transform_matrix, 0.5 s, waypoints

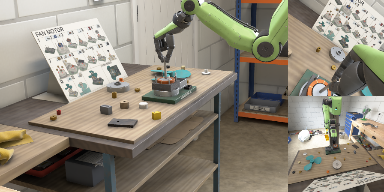R 592 -212 160, 0 0 -100, 98 -19 0, 0, tips 16 38 124, 16 55 126, 6 45 63, -10 43 55. Base. Camera 113 1265 491, 34 -89 -29, -94 -35 -4
matrix: 0.193 0.981 -0.004 0.592 0.981 -0.193 0.002 -0.212 0.002 -0.004 -1.000 0.160; gripper: 0.000; thumb: 0.016 0.038 0.124; index: 0.016 0.055 0.126; middle: 0.006 0.045 0.063; ring: -0.010 0.043 0.055
base: 0.000 0.000 0.000

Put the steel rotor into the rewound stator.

matrix: 0.194 0.981 -0.003 0.592 0.981 -0.194 0.001 -0.212 0.000 -0.003 -1.000 0.154; thumb: 0.018 0.052 0.119; index: 0.018 0.042 0.121; middle: 0.006 0.045 0.064
